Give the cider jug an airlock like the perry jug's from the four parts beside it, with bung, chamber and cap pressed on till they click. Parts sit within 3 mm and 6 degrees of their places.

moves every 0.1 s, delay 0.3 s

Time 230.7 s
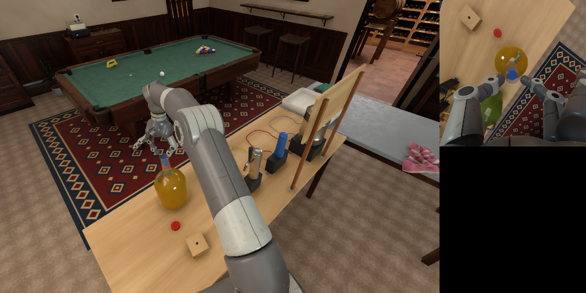C542 R434663425493599487405497531038t500468676i530624657m500530678r470622660e487573350

R491505461501497499500
R494519459502496499500
R497531462502494499500
R502539467502494499500
R504544473502494499500r500504496
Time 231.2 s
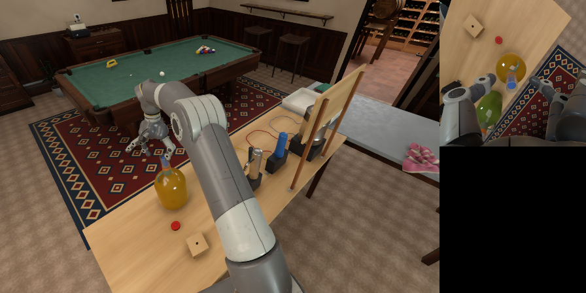C542 R430661411494599488404497528070t500452676i530625657m500546678r470622659e487560340

R506545478503493499500
R507547480503493499500
R508547482502494499500
R509548485502494499500e489512505
R510549487503494499500
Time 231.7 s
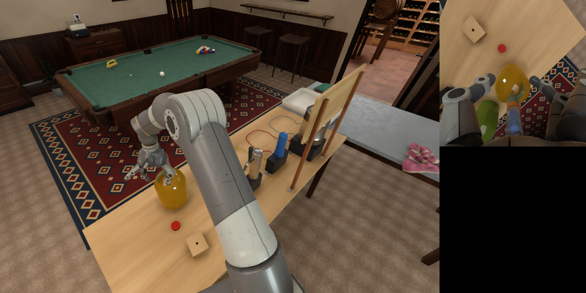C542 R432684395497600493401498515071t500452676i530625657m500546678r470622659e486559338

R510549488503494500500
R510549490503494500500
R511549492503494500500
R510548492503495500500
R509546492502497500500
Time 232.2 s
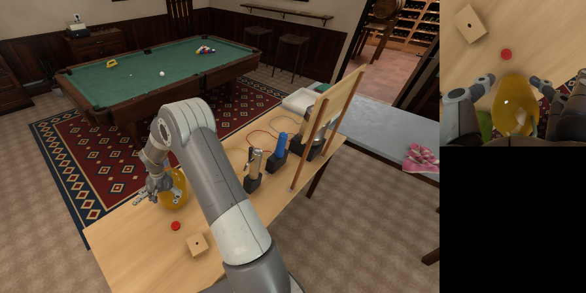C542 R437711387499600496400499504071t500452676i530625657m500546678r470622659e480568343

R508540493501498500500
R506531495501499500500
R504520497
R502511498
R501506498
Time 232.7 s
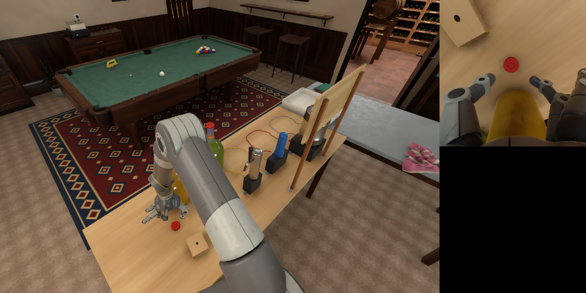C542 R442736383500600499400500497071t500452676i530625657m500546678r470622659e475582348

hold
hold
hold
hold
hold
